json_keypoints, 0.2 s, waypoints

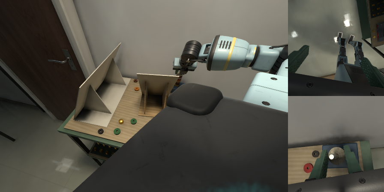R 375 -638 152, 32 -43 -84, -81 -59 0, 33. L 260 239 388, 0 0 -100, 0 -100 0, 110. Base. Head -46 46. Camera 114 -58 557, 49 -50 -71, -72 -70 0
{"right": {"points": [336.5, -586.7, 253.4, 395.9, -622.7, 152.0, 353.3, -654.1, 152.0]}, "left": {"points": [260.1, 239.4, 508.3, 260.1, 174.4, 388.3, 260.1, 304.4, 388.3]}, "base": [0.0, 0.0, 0.000], "head": [-0.800, 0.795]}

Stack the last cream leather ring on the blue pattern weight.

{"right": {"points": [336.3, -586.5, 248.1, 401.6, -618.3, 146.8, 347.7, -658.1, 146.7]}, "left": {"points": [259.5, 240.9, 508.8, 259.8, 175.8, 388.9, 259.6, 305.8, 388.8]}}
